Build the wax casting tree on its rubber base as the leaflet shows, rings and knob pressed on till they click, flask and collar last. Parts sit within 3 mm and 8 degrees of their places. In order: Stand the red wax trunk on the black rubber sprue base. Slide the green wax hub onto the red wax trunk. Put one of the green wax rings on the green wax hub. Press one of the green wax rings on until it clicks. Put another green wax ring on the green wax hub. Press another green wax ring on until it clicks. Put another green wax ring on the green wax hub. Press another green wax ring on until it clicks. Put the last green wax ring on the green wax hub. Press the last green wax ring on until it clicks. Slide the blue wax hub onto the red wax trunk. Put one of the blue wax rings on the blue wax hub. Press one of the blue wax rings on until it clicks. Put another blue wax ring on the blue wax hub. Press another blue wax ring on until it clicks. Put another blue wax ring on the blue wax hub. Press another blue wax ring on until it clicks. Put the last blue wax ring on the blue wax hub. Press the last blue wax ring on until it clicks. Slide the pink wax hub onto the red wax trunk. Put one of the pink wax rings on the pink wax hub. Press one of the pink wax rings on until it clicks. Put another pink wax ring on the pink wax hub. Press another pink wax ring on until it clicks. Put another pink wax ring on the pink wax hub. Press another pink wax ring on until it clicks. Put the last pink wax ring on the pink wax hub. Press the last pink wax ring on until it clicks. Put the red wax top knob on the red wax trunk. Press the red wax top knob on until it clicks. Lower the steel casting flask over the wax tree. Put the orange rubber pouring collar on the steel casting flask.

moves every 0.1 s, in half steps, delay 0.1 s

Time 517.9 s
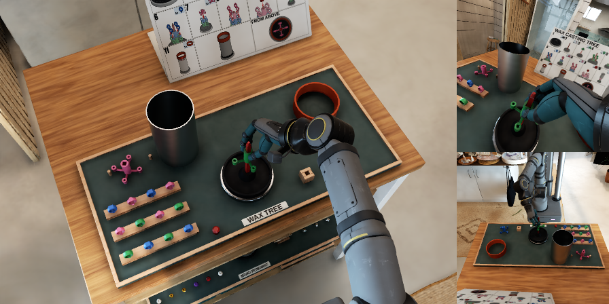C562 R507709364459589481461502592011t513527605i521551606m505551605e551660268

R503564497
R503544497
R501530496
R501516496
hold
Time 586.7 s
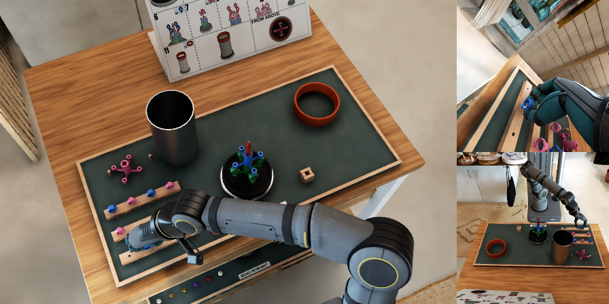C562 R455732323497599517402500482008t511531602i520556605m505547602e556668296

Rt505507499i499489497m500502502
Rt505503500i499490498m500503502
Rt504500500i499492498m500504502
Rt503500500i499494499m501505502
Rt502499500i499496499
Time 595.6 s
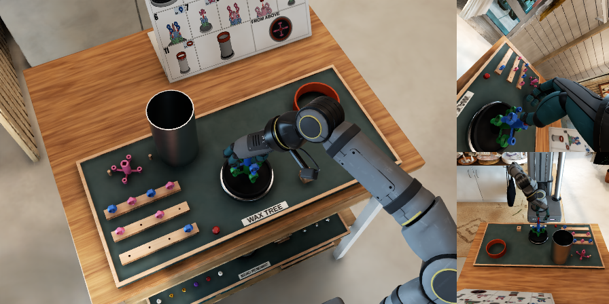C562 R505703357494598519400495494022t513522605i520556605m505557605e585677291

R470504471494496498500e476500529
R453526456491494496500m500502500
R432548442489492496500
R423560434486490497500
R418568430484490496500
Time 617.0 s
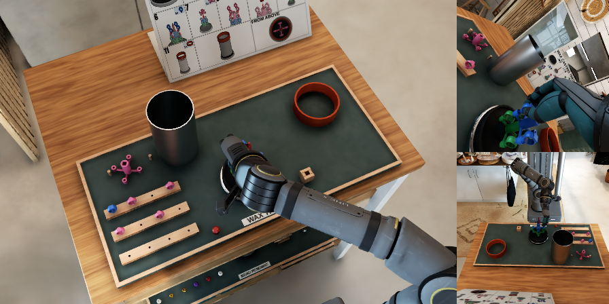C562 R500709361506596527457478587000t513532604i520544605m506546605e581672286

Ri500500501
Rt501500500m500499500
hold
Rt500499500i500500499
hold
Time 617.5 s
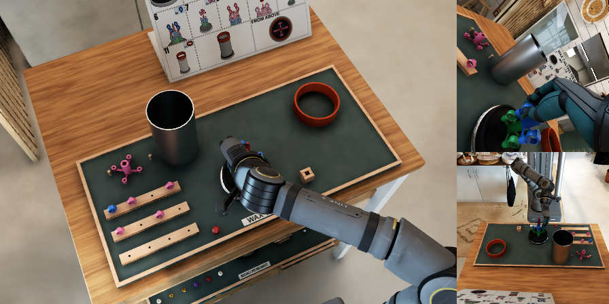C562 R499711361507596528456478587001t513532604i520545606m506546605e581672286

Rm500500499
hold
R504502495
Ri500499500
Rt500502500i499498500m499498500
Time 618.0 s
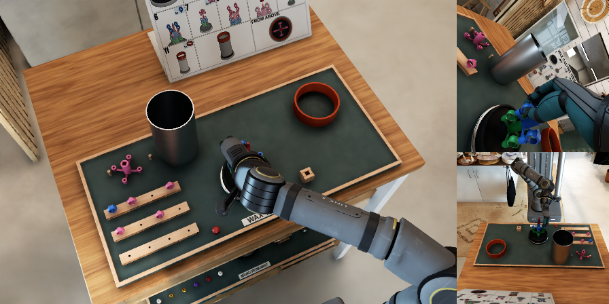C562 R499711361507596528456478587001t513532604i520545605m506546605e581672286

hold
Rt500501500i500499500m500499500
Rt500499500i501501500m501500500
R504500495i501502500m501502500
Rt500498500i500503500
Rt500497500i500503500m500503500
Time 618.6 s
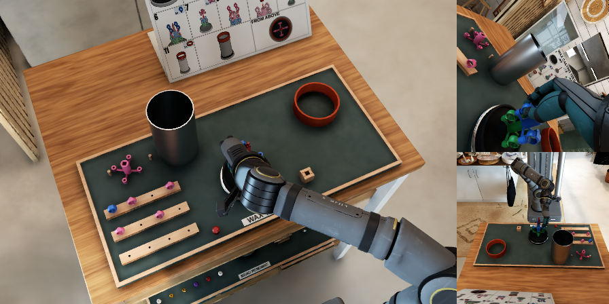C562 R500711361507596528456478587001t513532604i521545605m506546605e581672285

R501500496t500495500i500505500m500505500
R501490496t500492500i500509500m500508500
R501472496i500508500m500507500
R500464500496502499500m499505500
R496470509489506496500i500503500e454488530
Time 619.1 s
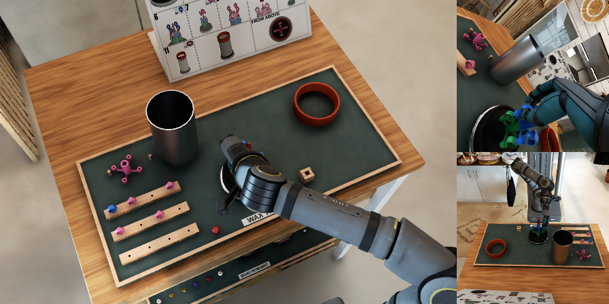C562 R500709361506596527457478587017t513524604i520554605m506554605e581672285

R494486515483510494500e441486537
R494496517481510493500
R496500509487508495500
hold
hold
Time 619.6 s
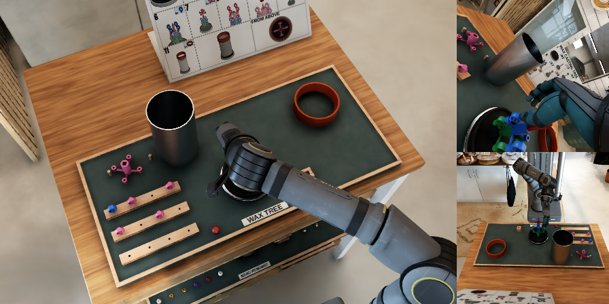C562 R498705364512598517461489591021t513523604i520557605m505557605e574669289

hold
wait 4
R505506498
R505510498497502501500
R505514498
R506516496
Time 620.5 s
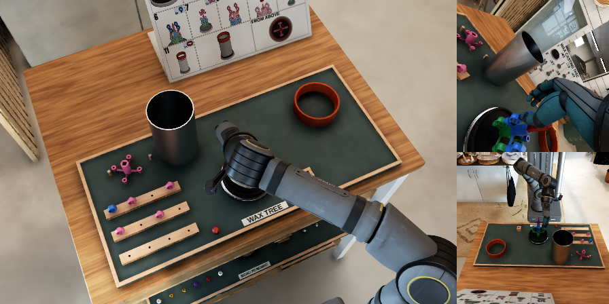C562 R498705365512598516462489592021t513523604i520557605m505557605e573669289

R507520494t500499501
R508522495t499497501
hold
Rt500493502
R507508498t500491503
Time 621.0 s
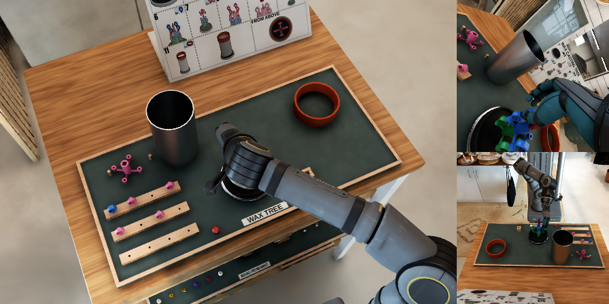C562 R498706364512598515462490592016t513528603i520557605m505557605e573669289

R507498498t500490503
R506486500t500489503
R505478498t500491502
R505480498
Rt500502499
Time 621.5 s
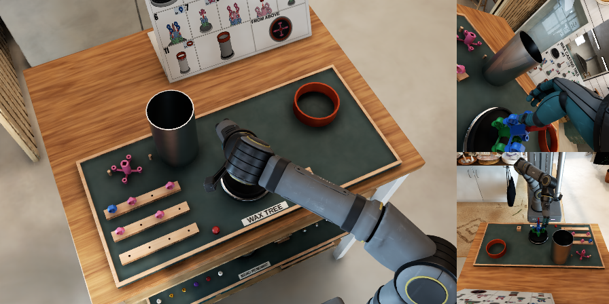C562 R498703365512598515462490592027t513517606i520557605m505557605e572669289

R504498495t500505499
hold
Rt500503499
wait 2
R497494492
R491486490
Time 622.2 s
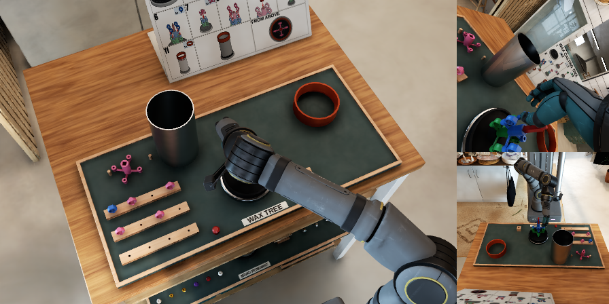C562 R498702365512598515462490592022t513522604i520557605m505557605e572669289

R492486488499500502500e466490500
R500494489e459480478
Re451472460
R507504492e444470455
R506504490e442474456
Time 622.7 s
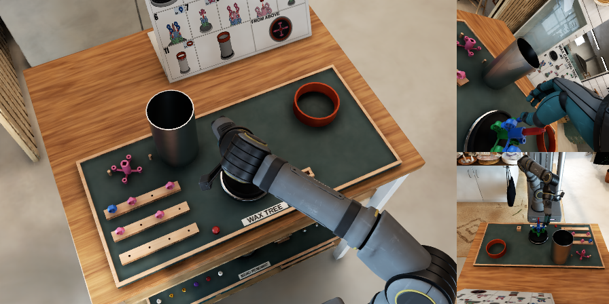C562 R496700364512598515462490592022t513522604i520557605m505557605e568666284

Re439478459
R507506488e437482463
R491512484497498501500t500501500m500499500e433484468
R461522472498498506500t500508498i499497499m500496498
R428534459498498510500t500502500i499500500m500499500
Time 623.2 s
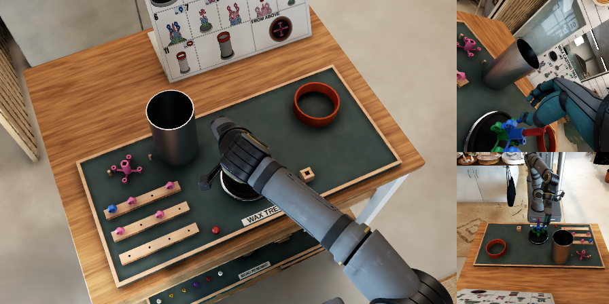C562 R495700364511598515462490592021t513523604i520557605m505556605e561662275

R404542450499500513500t500508498i499496499m500496499
R392546446499500513500t500497501i500501501m500501501
R389548444499500515500t500501500i500499500m500499500
R388548446501500515500t500495501i501501501m500502501
R387548448502500518500e372522455
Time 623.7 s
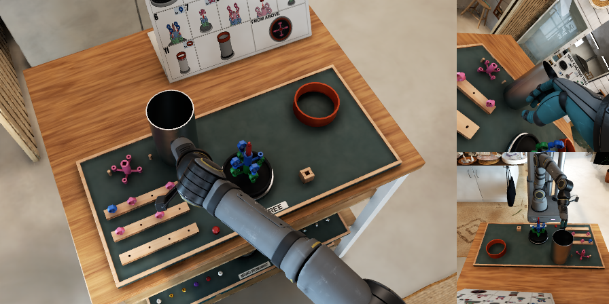C562 R472708356502599515463487592015t513527604i520555605m505554605e546660271

R385548449502498518500
R385548449502498518500
R386548452502498516500
R391552456501500515500
R402550460501500515500
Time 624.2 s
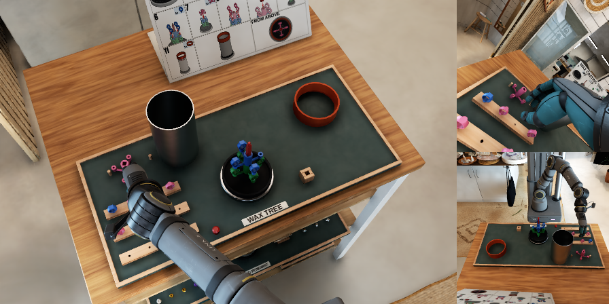C562 R446718347490598516465482592019t513523604i520555606m505555605e525665262

R426544469
R453530478501500509500
R479516488
R495506492
hold
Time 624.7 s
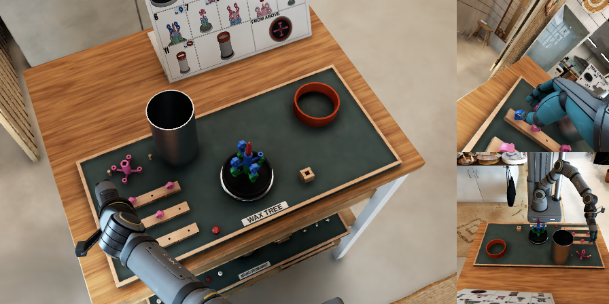C562 R433726342484597516466480592019t513523604i520555606m505555605e513671259

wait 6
R506498496
hold
hold
hold
R508516497501500498500
R508530497
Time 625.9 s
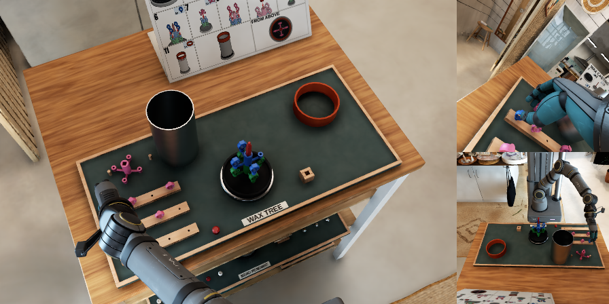C562 R433725342484597516466479592019t513523604i520555606m505555605e513671259

R508538497
R506534496t500502500i500496500m500497500
R506522496t500505500i500494500m500495500
R506514496i500494500m500495500
Rt500504500i500495500m500495500
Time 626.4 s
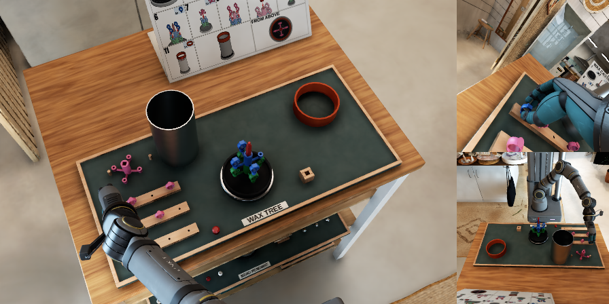C562 R433732343485598516466480592015t513525604i520552606m505553605e512673259

Rt500504500
Rt499500500i499498499m500499499
Rt500507498i499496498m500496498
Rt500501500i499500500m500499500
Rt500503499i500499500m500499500
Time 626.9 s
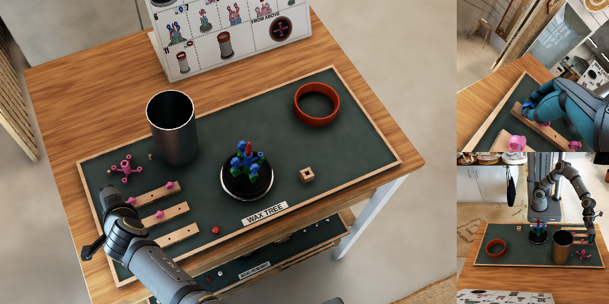C562 R433732343485598516466480592004t513530604i520546605m505548605e511673259

Rt501509497i499496499m500496498
Rt501510497i499494498m500495498
Rt501505498i500497499m500497499
R504496495t501506498m500496498
R506482496t501505499
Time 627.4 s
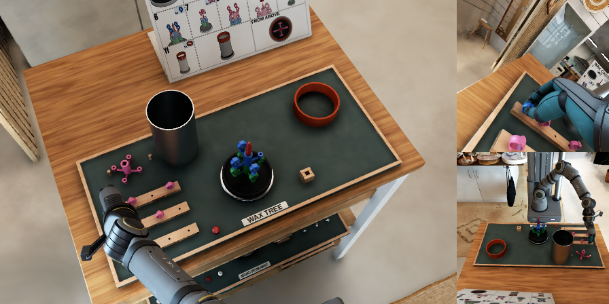C562 R433732343485598516466480592000t513534603i519544604m506547605e511673259

R510464495t500504499m499497499
R534446500t500503499i500499500
R561436502t500502499i500500501m500498499
R594430506t500501499m500499499
R613430507t500501500
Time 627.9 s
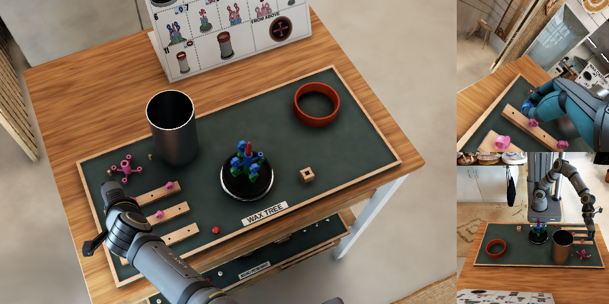C562 R437725343485598516466480592000t513533603i520544605m505546605e517669259

R628432507499498497500m500499500
R650440523497504497500
R622454506497498497500t500501500e652484600
R605464506498498499500e634502592
R595464498500498500500t500499500m500499500e606514558
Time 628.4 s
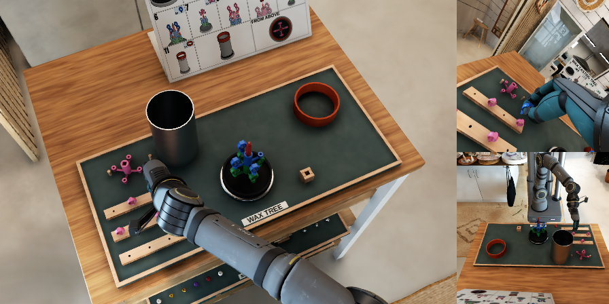C562 R461711348485598515466481592000t513533604i520544605m505547605e546660272

R608458509e594522539
R618452517500500500500i500501500e592528527
R624448522500500500500e586532520
R627446526e579534513
R627448527e568534511
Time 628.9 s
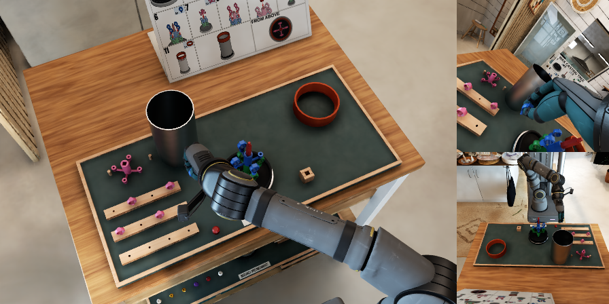C562 R482701352484597516465479591001t513532604i520545605m505546605e572666281

R624450533e556534511
R620456538i500502500m500501500e544530515
R610466542e531526519
R585492546
R556524543
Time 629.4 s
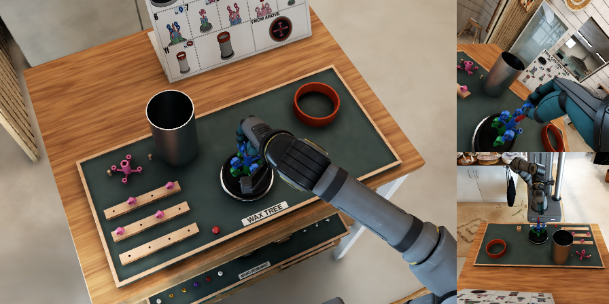C562 R507690360484597516465480591002t513532604i520546605m505546605e588674281

R527564536t500502500i500499500m500499500
R508590524t500503499i500498499m500499499e496506522
R500590511t500503499
R499570502500498500500i500497499m500498499
R501540496t500501500i500498500
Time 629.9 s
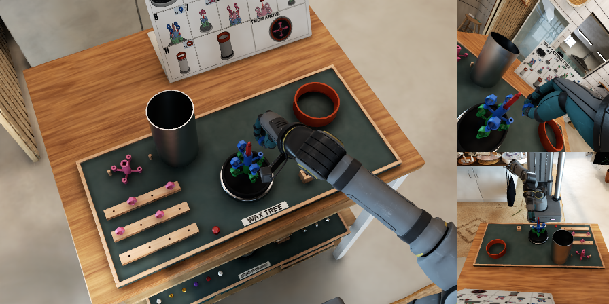C562 R514702368485598515465480591001t513533604i520546605m506546605e591677282

R501518496t501504499i499497499m500497499
hold
Rt501503499i499498500m500499500
Rt500502499i500499500
Rt500501500i500499500m499500500
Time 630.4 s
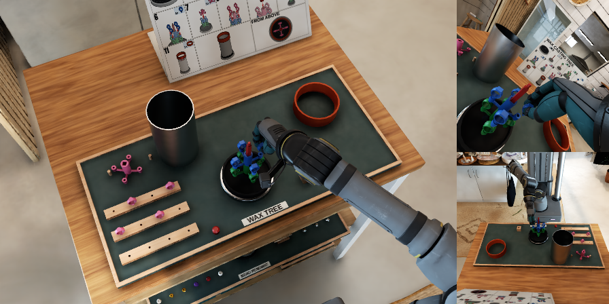C562 R514707368485598515464480591000t513532604i520545605m506546605e592678281

hold
Rt501500500i501500500
hold
hold
Ri499500500
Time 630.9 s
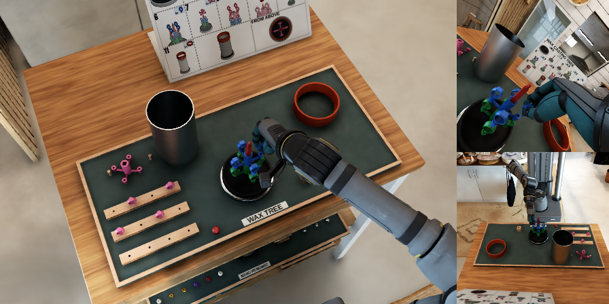C562 R514707368485598515464480591002t513531604i521545605m505546605e592678281

hold
R500504496
Ri500499500
hold
hold
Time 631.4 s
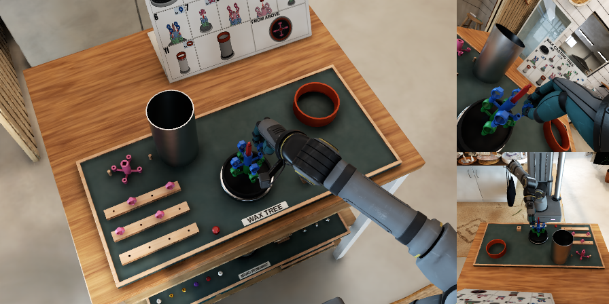C562 R513707368485598515464480591002t513531604i520545606m505546605e592678281

R502502494499500502500
R502504494500500506500
R502504494499498513500
R504506495499498519500
R505508493498498521500
